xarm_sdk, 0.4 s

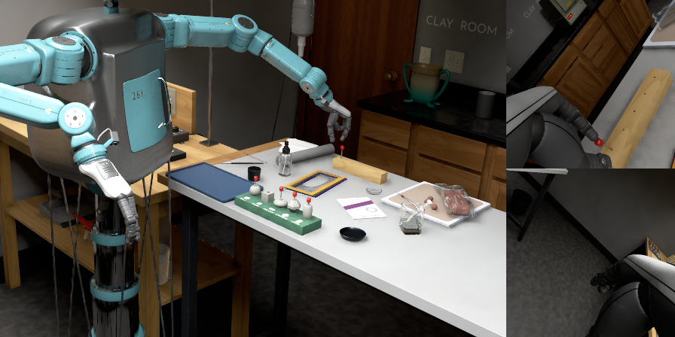R 323 -504 222, 0 1 -100, 91 -42 0, 96, tips 15 -12 123, 21 106 124, 4 106 125. L 508 595 119, -1 -1 -100, -70 -71 1, 11, tips 15 -28 125, 15 -65 126, 6 -43 74. Base. Camera 995 -1590 829, -32 88 -35, 93 35 4
right.set_servo_cartesian([323.2, -503.6, 222.0, -179.9, -0.3, 65.2])
right.set_gripper_position(850)
right.move_thumb(15.0, -12.0, 123.1)
right.move_index(21.2, 105.6, 124.2)
right.move_middle(4.0, 106.3, 125.3)
left.set_servo_cartesian([507.8, 594.8, 119.1, 179.2, -0.1, -44.4])
left.set_gripper_position(98)
left.move_thumb(15.5, -28.3, 124.9)
left.move_index(15.4, -65.2, 125.7)
left.move_middle(5.9, -43.4, 74.1)
base.move(0.0, 0.0, 0.0)

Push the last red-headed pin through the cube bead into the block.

right.set_servo_cartesian([323.3, -503.8, 221.9, -179.9, -0.3, 65.2])
left.set_servo_cartesian([519.4, 625.5, 108.7, 179.9, -0.2, -46.3])
left.move_thumb(15.7, -28.4, 124.9)
left.move_index(14.9, -65.5, 125.8)
left.move_middle(5.9, -43.2, 73.9)
